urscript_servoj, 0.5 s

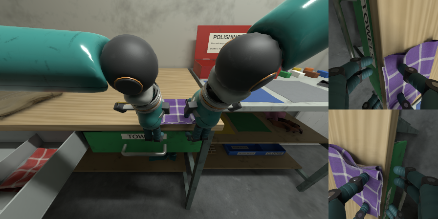R joints 98 43 -114 112 41 -51 -74, 477 -79 818, 49 12 -86, -85 -15 -50, 43, tips 0 -34 145, 12 26 146, -12 27 146. L joints 67 34 -74 107 34 -78 -100, 476 17 818, 50 -11 -86, 85 -13 52, 44, tips 0 35 145, 12 -27 146, -12 -27 147. Torso joints 481. Base. Head 0 33. Camera 197 0 1056, 84 0 -54, 0 -100 0
servoj([1.7098, 0.7432, -1.9862, 1.9549, 0.7105, -0.8905, -1.2888]) # right
rq_move(168) # right
set_thumb([0.000, -0.034, 0.145]) # right
set_index([0.012, 0.026, 0.146]) # right
set_middle([-0.012, 0.027, 0.146]) # right
servoj([1.1729, 0.5930, -1.2956, 1.8618, 0.5904, -1.3570, -1.7374]) # left
rq_move(165) # left
set_thumb([0.000, 0.035, 0.145]) # left
set_index([0.012, -0.027, 0.146]) # left
set_middle([-0.012, -0.027, 0.147]) # left
set_torso([0.481])
set_base([0.000, 0.000, 0.0000])
set_head([-0.0005, 0.5757])

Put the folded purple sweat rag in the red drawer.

servoj([1.6584, 0.7369, -1.9776, 2.0168, 0.5181, -1.0125, -1.1767]) # right
rq_move(212) # right
set_thumb([0.000, -0.023, 0.144]) # right
set_index([0.012, 0.018, 0.146]) # right
set_middle([-0.012, 0.018, 0.145]) # right
servoj([1.1454, 0.5918, -1.3395, 1.9232, 0.4220, -1.3829, -1.6625]) # left
rq_move(204) # left
set_thumb([0.000, 0.024, 0.145]) # left
set_index([0.012, -0.020, 0.146]) # left
set_middle([-0.012, -0.019, 0.146]) # left
